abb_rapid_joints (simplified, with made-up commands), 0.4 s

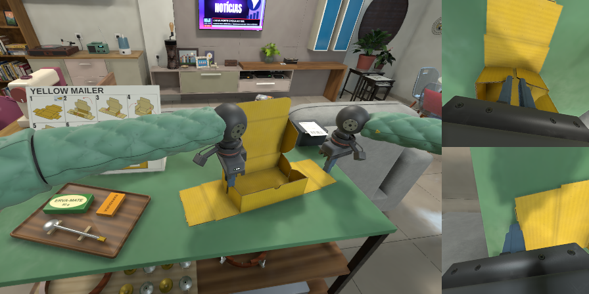R joints 110 38 -105 96 -76 84 -148, 824 -152 13, 5 2 -100, -40 91 0, 0. L joints 125 51 -112 115 107 -79 -13, 697 217 70, 12 -8 -99, 95 31 9, 15. Torso joints 448. Camera 248 258 498, 82 -2 -57, -1 -100 3
T_ROB_R: MoveAbsJ [110.3,38.1,-104.6,95.9,-76.3,83.6,-148.4], v10, fine, tool0;
T_ROB_R: g_MoveTo 0.0;
T_ROB_L: MoveAbsJ [125.0,51.2,-112.2,115.2,107.5,-79.2,-12.5], v10, fine, tool0;
T_ROB_L: g_MoveTo 14.5;
Set_torso [447.8];

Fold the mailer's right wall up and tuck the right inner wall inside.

T_ROB_R: MoveAbsJ [108.5,46.5,-100.7,106.0,-86.2,65.8,-139.7], v150, fine, tool0;
T_ROB_L: MoveAbsJ [124.0,51.0,-113.0,115.6,106.5,-78.2,-12.0], v20, fine, tool0;
T_ROB_L: g_MoveTo 14.3;
Set_torso [446.2];
